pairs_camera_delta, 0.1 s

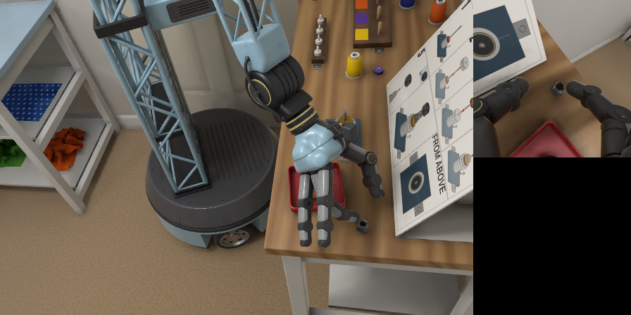R 233 84 809, 59 80 9, -71 57 -41, 48, tips 0 -43 176, 30 125 157, 0 29 178, -30 124 157. Camera 767, -17 -62 -76

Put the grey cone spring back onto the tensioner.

position x=-1 y=+17 z=-8 rotation rx=-5.8 ry=+0.2 rz=-2.1 grip=-12 thumb thumb_x=+0 thumb_y=+12 thumb_z=+0 index index_x=+0 index_y=-1 index_z=+0 middle middle_x=+0 middle_y=-1 middle_z=+0 ring ring_x=+0 ring_y=+0 ring_z=+0
